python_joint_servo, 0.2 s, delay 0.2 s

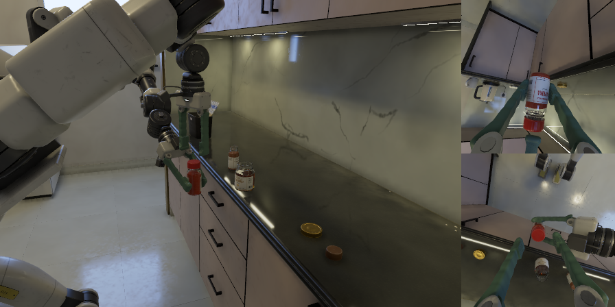R joints 159 3 -101 98 -76 34 157, 493 -5 200, 0 0 -100, -49 87 -1, 66. L joints -44 143 60 131 -12 -20 96, 495 -8 88, 28 -77 -57, 94 34 0, 39. Torso joints 352. Camera 263 -874 477, 35 88 -31, 93 -36 3
right.servo_j([2.782, 0.052, -1.767, 1.713, -1.320, 0.592, 2.736])
right.gripper.move(0.066)
left.servo_j([-0.769, 2.490, 1.051, 2.295, -0.205, -0.352, 1.676])
left.gripper.move(0.039)
torso.move(0.352)

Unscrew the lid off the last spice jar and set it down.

right.servo_j([2.723, 0.052, -1.779, 1.744, -1.298, 0.525, 2.766])
left.servo_j([-0.768, 2.490, 1.051, 2.295, -0.206, -0.352, 1.676])
left.gripper.move(0.000)
